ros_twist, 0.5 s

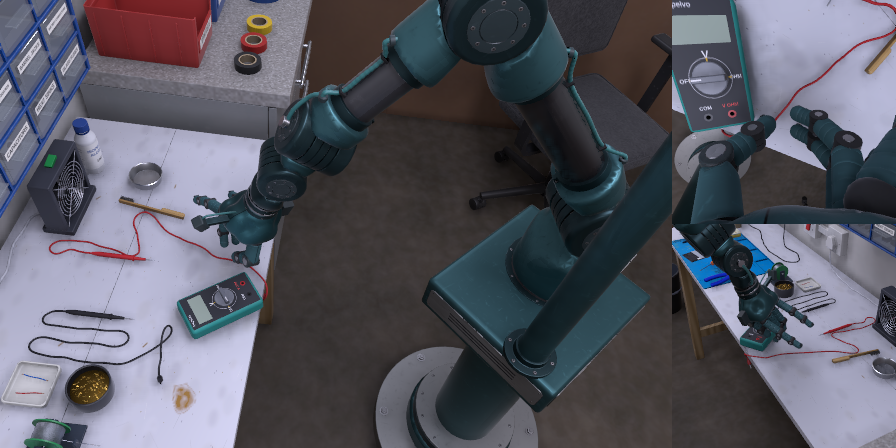R 407 452 824, 29 20 -93, 94 -21 25, 14, tips 0 -18 144, 35 102 129, 12 14 146, -12 14 146, -35 100 131. Camera -127 763 1654, 43 -46 -77, -64 -76 9

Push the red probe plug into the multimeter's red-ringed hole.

twist: {linear: {x: 0.037, y: 0.016, z: -0.041}, angular: {x: 0.00, y: 0.11, z: -0.15}}
gripper: {position: 0.012}
thumb: {thumb_x: 0.000, thumb_y: -0.009, thumb_z: 0.005}
index: {index_x: 0.000, index_y: 0.006, index_z: -0.005}
middle: {middle_x: 0.000, middle_y: 0.009, middle_z: 0.005}
ring: {ring_x: 0.000, ring_y: 0.009, ring_z: 0.005}
little: {little_x: 0.000, little_y: 0.006, little_z: -0.004}
